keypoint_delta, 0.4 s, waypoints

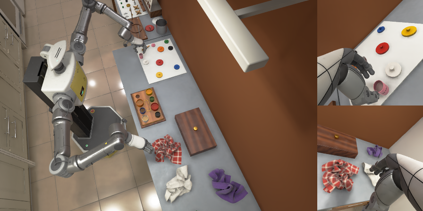R -144 1249 377, 0 100 0, 96 0 -27, 104, tips 9 -10 133, 25 112 135, 7 113 135, -11 113 131. L -205 1430 1266, 0 100 0, -100 0 -7, 40, tips 14 -23 134, 26 -78 136, 7 -79 136, -11 -44 71. Base. Camera 2366, -3 89 46, 100 3 0

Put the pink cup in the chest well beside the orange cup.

R500500500 L500540498495501501504501501t500500500m500500500r500500499 B500500500
